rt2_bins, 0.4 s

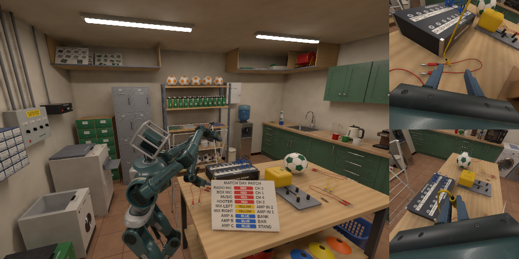R 520 197 487, 71 48 -52, 68 -68 29, 13. L 424 172 133, 67 55 -51, 65 -76 3, 50. Base. Camera 390 -1006 862, -5 97 -23, 100 5 -1

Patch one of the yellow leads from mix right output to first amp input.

0 128 128 128 128 128 128 255 149 148 93 111 91 186 140 128 128 128
